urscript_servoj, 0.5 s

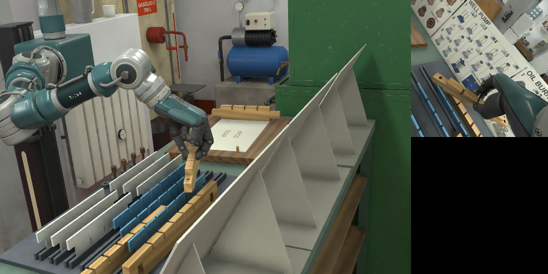R joints 73 65 -51 75 82 -74 -9, 618 -424 171, 1 -1 -100, 97 25 0, 9, tips 15 36 124, 23 60 125, 6 60 125, -10 42 56, -22 42 51. Torso joints 656. Base. Camera 939 -1341 551, -28 90 -34, 96 27 -7
servoj([1.2699, 1.1329, -0.8865, 1.3122, 1.4231, -1.2837, -0.1620])
rq_move(231)
set_thumb([0.015, 0.036, 0.124])
set_index([0.023, 0.060, 0.125])
set_middle([0.006, 0.060, 0.125])
set_ring([-0.010, 0.042, 0.056])
set_little([-0.022, 0.042, 0.051])
set_torso([0.656])
set_base([0.000, 0.000, 0.0000])

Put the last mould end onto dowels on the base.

servoj([1.2689, 1.0616, -0.9089, 1.4893, 1.5528, -1.3254, -0.2915])
rq_move(255)
set_thumb([0.018, 0.062, 0.112])
set_index([0.022, 0.046, 0.120])
set_middle([0.005, 0.048, 0.119])
set_ring([-0.010, 0.042, 0.057])
set_little([-0.021, 0.041, 0.051])
set_base([0.000, 0.000, -0.0001])
